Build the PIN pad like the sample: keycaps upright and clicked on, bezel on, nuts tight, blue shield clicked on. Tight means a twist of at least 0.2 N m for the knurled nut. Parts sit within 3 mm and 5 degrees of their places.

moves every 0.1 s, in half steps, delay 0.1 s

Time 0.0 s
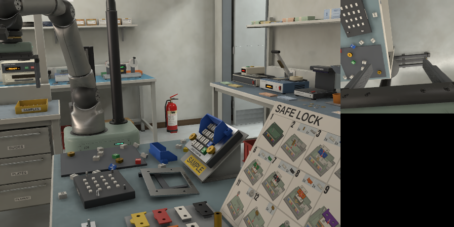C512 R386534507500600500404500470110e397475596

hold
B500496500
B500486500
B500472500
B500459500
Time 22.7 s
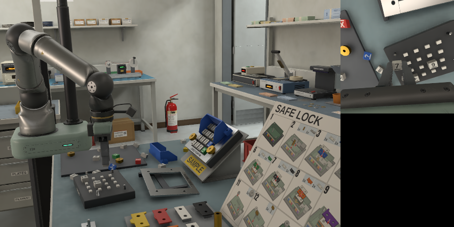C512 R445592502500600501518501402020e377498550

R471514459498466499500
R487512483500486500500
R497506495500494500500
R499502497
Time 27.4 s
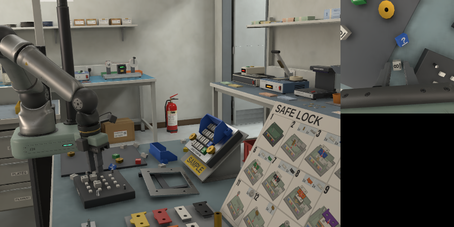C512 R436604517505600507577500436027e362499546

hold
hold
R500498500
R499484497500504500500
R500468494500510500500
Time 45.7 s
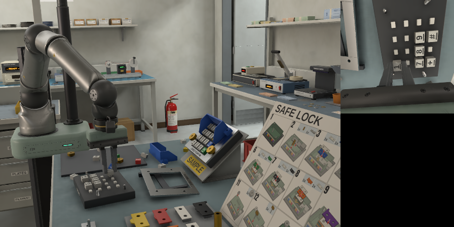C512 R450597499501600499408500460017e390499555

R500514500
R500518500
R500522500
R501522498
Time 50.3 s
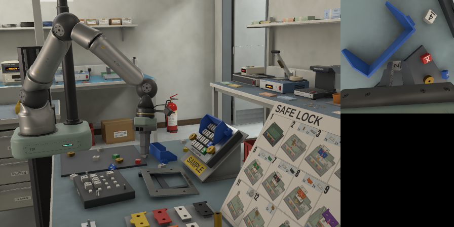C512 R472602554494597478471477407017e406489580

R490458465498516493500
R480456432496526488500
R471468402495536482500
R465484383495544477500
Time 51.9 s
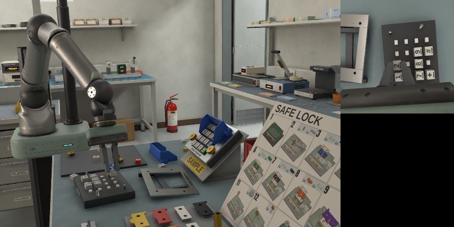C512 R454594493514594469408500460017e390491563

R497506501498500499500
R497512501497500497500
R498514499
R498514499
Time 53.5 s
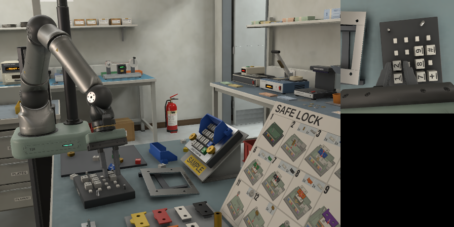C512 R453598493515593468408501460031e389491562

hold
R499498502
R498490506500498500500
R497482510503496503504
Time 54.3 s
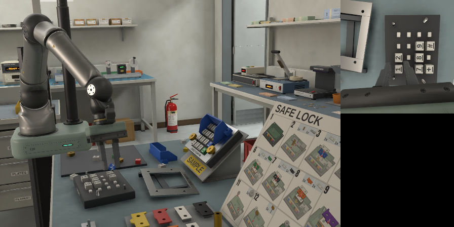C512 R452593498512597478413499450027e386490562

R496502537532466517500
R496502539535466516500
R494500538535466514500
R496500539536466512500
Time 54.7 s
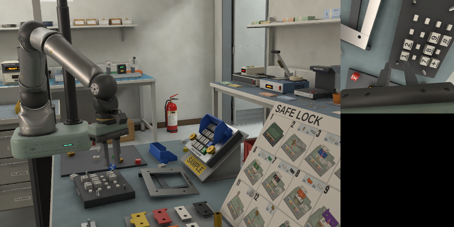C512 R451593506502600505429505430027e385496555

R496500539537466510500
R496502539537466508500
R494506538539468504500
R496510539537470502500
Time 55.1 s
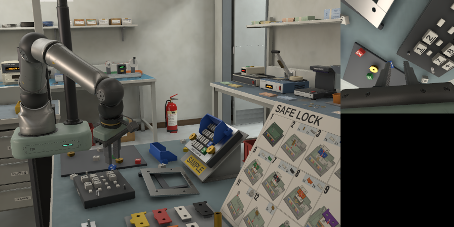C512 R450593515491594531449522417027e387506548

R493522534534474500500
R494532532527480501500
R494532525516488501500
R496524518506494500500
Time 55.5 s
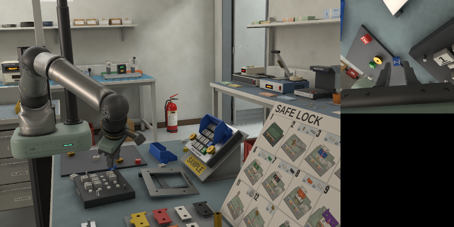C512 R449598522483585550464542417027e390517543

R499514510
hold
hold
hold
R497506503
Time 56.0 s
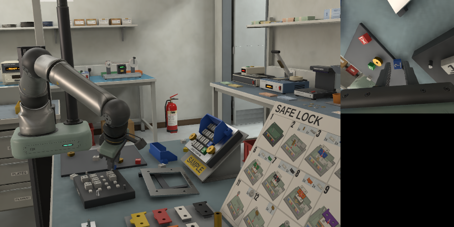C512 R449601524483584551465543417027e390518543

R493510508
R494508506
R497506503
hold
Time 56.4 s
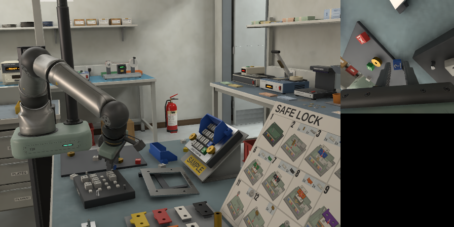C512 R448602525483584551465543417027e389517543

R500502500500500500481
hold
hold
R500500500
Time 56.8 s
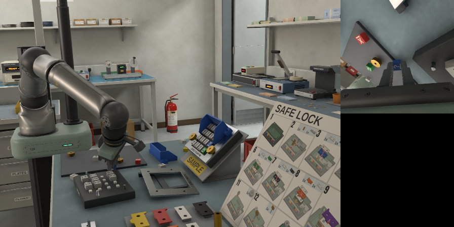C512 R448603525483584551465543417017e389518543

R501498498
R504484489
R506468475497504501500
R503454459488514504500
R500448443477524505500
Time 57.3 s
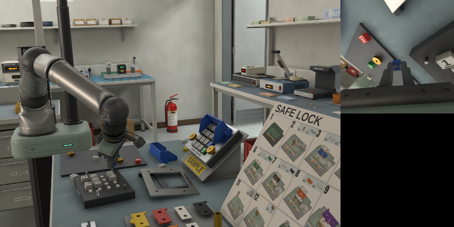C512 R448598521483585550462541417017e390518543

R500460424468534506500
R501480408464542507500
R500494403464546507500
R501498401463548503500
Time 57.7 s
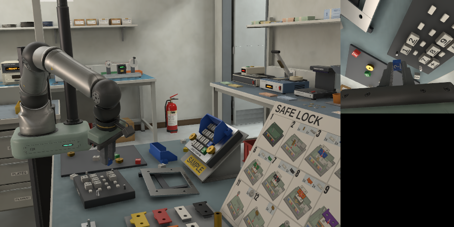C512 R448591504490594532438519424017e390513545

R501502401465548499500
R500504405465548497500e498510493
R500510418470542496500
R498516434477534494500
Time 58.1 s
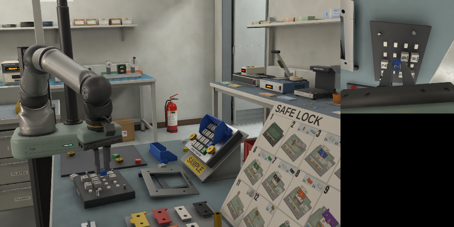C512 R448591483497600509414502449017e391515545

R500520460485520495500
R502518482492508498500
hold
hold
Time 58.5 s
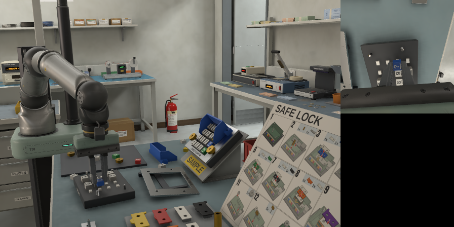C512 R448595475500600500408500460017e391517544

hold
hold
R498508499
R496514501499500502500
R497516501
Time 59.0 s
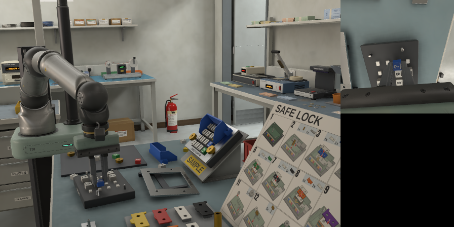C512 R448595475500600500408500460017e391518544

R499514502
R500514500
R500514500
R500518500
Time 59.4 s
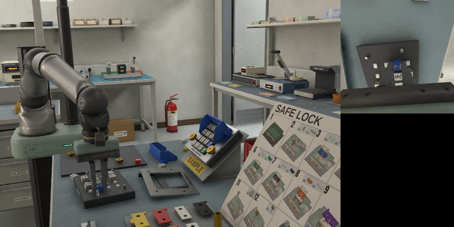C512 R447598475499600499408499460017e391518543

R500524500500500500500
hold
hold
R500516500
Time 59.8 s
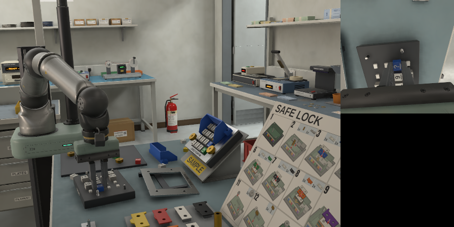C512 R447598475500600499408499460017e392518543

R500508500
R500504500
R500500500500500500515
R500500500500500500506
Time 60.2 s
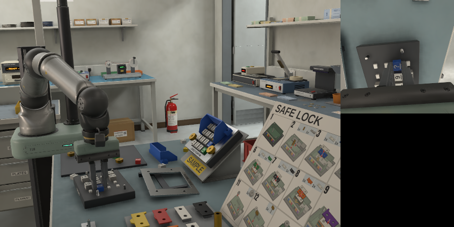C512 R447598475499600499408499460017e392518543

R500498500
R503488503
R506476513500500500504
R517468537
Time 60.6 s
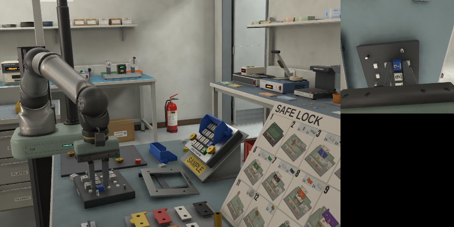C512 R447598475499600499408499460023e392518544

R531468565
R545480593
R552494610500502500500
R556498617
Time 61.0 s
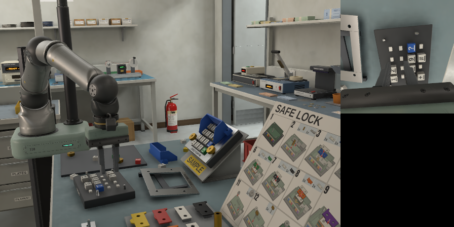C512 R454592489500600499408499460027e393507550

R558498618
R558500618
R556500617e522474541
R556500617502502501500
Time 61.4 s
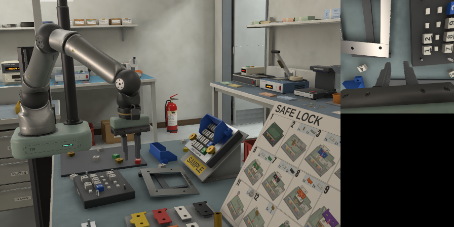C512 R467591515500600499408499461027e398498562

R556500617
R558500618
R558500618501500498500
R556502617
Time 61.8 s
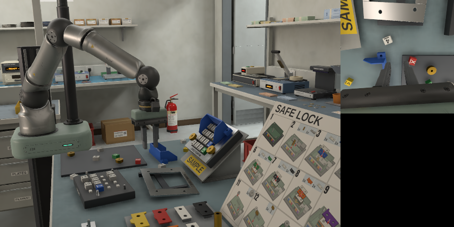C512 R480591541499600499408499462027e405494571

R556500617
R558498618500502500500
R558502618
R556510617
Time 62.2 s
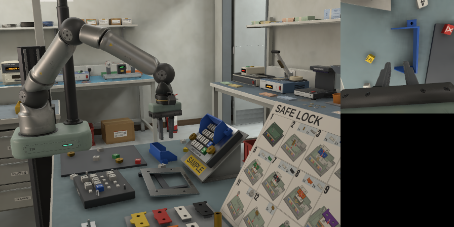C512 R493591567500600499407500462027e413493582

R556518613
R548530598503502499500
R538540578
R521538545
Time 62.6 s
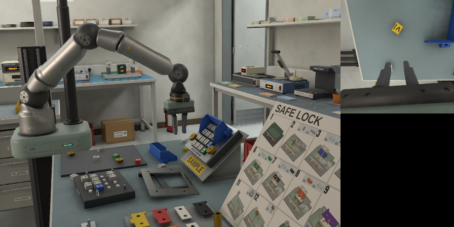C512 R505595591500600500407500463027e423499593

R508530520
R503516505
hold
hold
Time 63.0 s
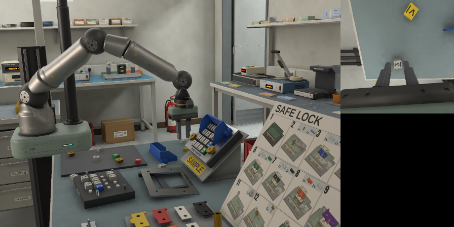C512 R508602597500600500407500463027e427503596

hold
R498506499
R496512499
R496512499e501506492
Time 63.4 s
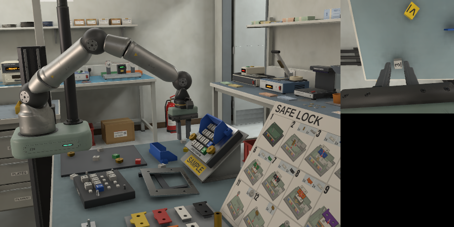C512 R508603598500600500407500463027e427503595

R498508499
R500506500
R500502500500500500481
R500500500
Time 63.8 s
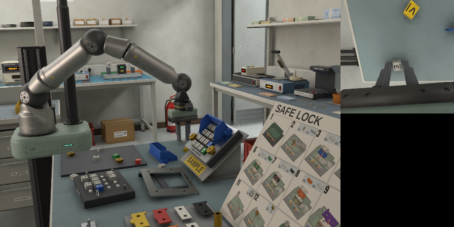C512 R508604597500600500407500463025e428504594

R500500500
hold
R500498500
R499484496
R494468487
R483452463
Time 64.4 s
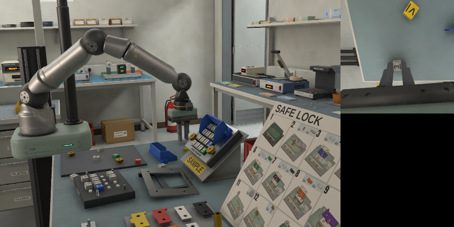C512 R508603597500600500407500463017e427503594

R471446434
R457458406
R448476388499498502500
R446490381
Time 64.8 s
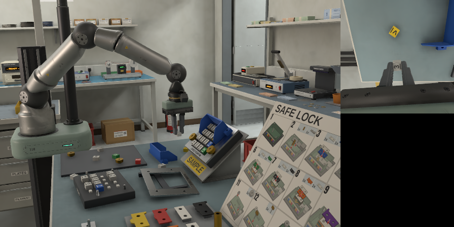C512 R501593584500600500407501463017e419496589

R446498381
R447500379
R447500379500498500500
R447502379
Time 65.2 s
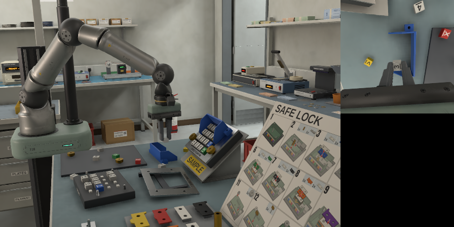C512 R489591557500600500407500462017e410494578

R446502381e465512446
R446500381e465516446
R447500379
R447500379
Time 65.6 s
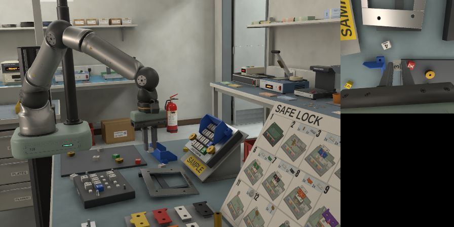C512 R477592531500600500408500462017e402496567

R446500381498498499500
R446500381
R450502384
R455508399
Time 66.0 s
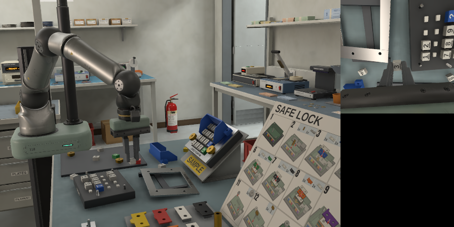C512 R465591504500600500408500461017e397503556

R464512423
R479514455
R490512480499498502500
R498506493
